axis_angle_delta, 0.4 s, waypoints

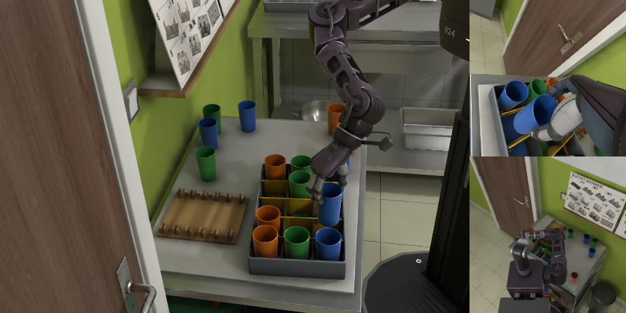R 531 94 168, 0 0 -100, 100 6 0, 47, tips 13 7 105, 20 66 105, 6 68 105, -8 35 47, -18 35 43. Base. Camera 1060 858 934, -31 -75 -58, -90 43 -7

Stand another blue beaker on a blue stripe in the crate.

position: 0.0 0.0 -6.8; rotation: 0.08 -0.43 0.90 0.1; gripper: 3.3; thumb: 0.1 1.5 -0.2; index: -0.1 -0.7 -0.1; middle: 0.0 -0.8 -0.2; ring: 0.0 0.0 0.0; little: 0.0 0.0 0.0
base: 0.0 0.0 0.0
